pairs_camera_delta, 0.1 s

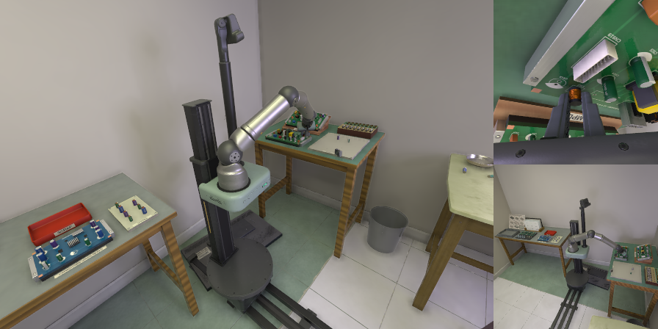R 400 -217 1555, 8 37 92, -100 5 7, 13. Base. Camera 607, -8 -88 -47

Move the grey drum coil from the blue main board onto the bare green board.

grip=+15 | base forward=+0 left=+0 turn_left=+0.0
